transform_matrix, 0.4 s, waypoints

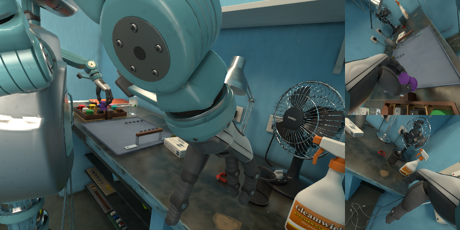R 302 -500 206, 0 0 -100, 100 0 0, 96, tips 15 -12 123, 21 106 124, 4 106 125. L 326 444 126, 3 -1 -100, -67 74 -3, 29, tips 15 -23 124, 22 -67 125, 4 -68 125. Base. Camera 134 -640 376, 51 82 -25, 86 -50 13
right matrix: -0.001 1.000 0.001 0.302 1.000 0.001 0.001 -0.500 0.001 0.001 -1.000 0.206; gripper: 0.096; thumb: 0.015 -0.012 0.123; index: 0.021 0.106 0.124; middle: 0.004 0.106 0.125
left matrix: -0.744 -0.667 0.034 0.326 -0.667 0.745 -0.012 0.444 -0.017 -0.032 -0.999 0.126; gripper: 0.029; thumb: 0.015 -0.023 0.124; index: 0.022 -0.067 0.125; middle: 0.004 -0.068 0.125
base: 0.000 0.000 0.000

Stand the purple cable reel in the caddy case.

right matrix: -0.001 1.000 0.000 0.302 1.000 0.001 0.000 -0.500 0.000 0.000 -1.000 0.206
left matrix: -0.588 -0.807 0.043 0.310 -0.808 0.589 -0.004 0.546 -0.022 -0.037 -0.999 0.123; gripper: 0.014; thumb: 0.019 -0.048 0.116; index: 0.021 -0.050 0.120; middle: 0.005 -0.059 0.122
